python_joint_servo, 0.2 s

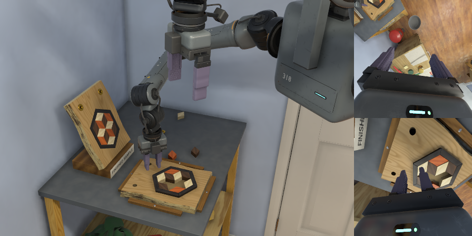R joints 53 60 -78 98 -71 -21 41, 407 -355 935, 0 0 -100, -99 14 0, 34. L joints 146 -5 -139 64 -79 71 140, 530 71 1472, 0 0 -100, 0 100 0, 94. Torso joints 745. Base. Camera 932 739 1839, -43 -75 -50, -87 49 2
right.servo_j([0.919, 1.048, -1.364, 1.718, -1.241, -0.361, 0.717])
right.gripper.move(0.034)
left.servo_j([2.551, -0.084, -2.417, 1.123, -1.375, 1.243, 2.442])
left.gripper.move(0.094)
torso.move(0.745)
base.move(0.000, 0.000, 0.000)

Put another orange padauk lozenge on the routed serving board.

right.servo_j([0.920, 1.046, -1.364, 1.718, -1.240, -0.362, 0.718])
left.servo_j([2.552, -0.090, -2.427, 1.118, -1.374, 1.250, 2.437])
base.move(-0.015, -0.027, 0.060)
